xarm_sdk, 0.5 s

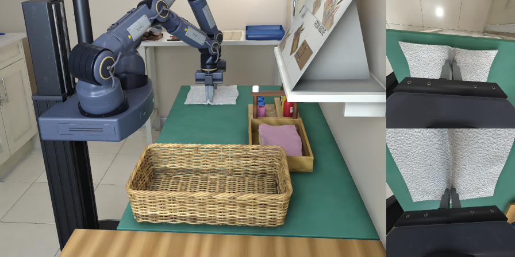R 365 292 16, 0 0 -100, 100 2 0, 4. L 367 474 15, 0 -1 -100, 100 1 0, 5. Base. Camera 536 -1430 611, -13 91 -39, 99 13 -4
right.set_servo_cartesian([364.7, 292.4, 15.6, -179.9, 0.1, 91.1])
right.set_gripper_position(34)
left.set_servo_cartesian([366.8, 473.9, 15.4, 179.9, 0.5, 90.6])
left.set_gripper_position(40)
base.move(0.0, 0.0, 0.0)

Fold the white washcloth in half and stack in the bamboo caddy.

right.set_servo_cartesian([364.3, 292.3, 44.2, -179.7, 0.2, 90.6])
right.set_gripper_position(28)
left.set_servo_cartesian([366.7, 473.7, 44.8, 180.0, 0.0, 90.6])
left.set_gripper_position(0)
base.move(0.0, 0.1, 0.0)
